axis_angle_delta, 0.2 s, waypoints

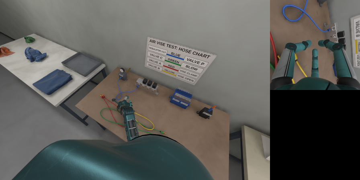R 437 313 89, 80 25 -55, 53 -72 44, 23, tips 0 -20 152, 17 10 152, -17 10 153. Base. Camera 95 38 816, 52 30 -80, 51 -86 0

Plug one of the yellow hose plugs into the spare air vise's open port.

position: -0.8 -1.1 -0.2; rotation: -0.04 -0.02 1.00 11.0; gripper: 2.4; thumb: 0.0 0.1 0.0; index: 0.0 0.0 0.0; middle: 0.0 0.0 0.0
base: 0.0 0.0 0.0
